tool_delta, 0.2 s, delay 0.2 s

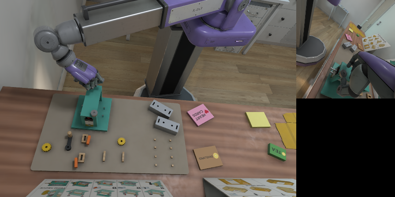R -121 638 493, 0 100 0, 99 0 -15, 17, tips 17 23 104, 17 73 105, 6 36 87, -9 32 79, -19 32 71. Base. Camera 766, 14 81 58, 98 -18 0

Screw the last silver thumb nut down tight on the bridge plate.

R500500510500500500496t500502500i500498500m500500500r500500499l501500500 B500500500
